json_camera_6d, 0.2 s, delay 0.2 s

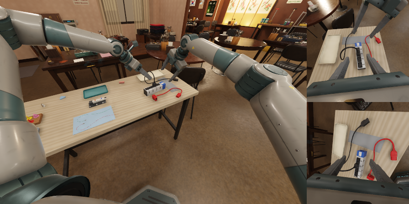R 95 -198 731, -32 38 87, 50 85 -19, 95. L -46 -179 687, 53 31 79, 58 55 -60, 70. Camera 486, 0 -74 -68
{"right": {"position": [0.095, -0.198, 0.731], "rotation": [0.804, -0.374, 0.462, 0.500, 0.846, -0.186], "gripper": 0.095}, "left": {"position": [-0.046, -0.179, 0.687], "rotation": [0.621, -0.776, -0.115, 0.576, 0.550, -0.605], "gripper": 0.070}}

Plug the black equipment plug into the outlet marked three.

{"done": true}
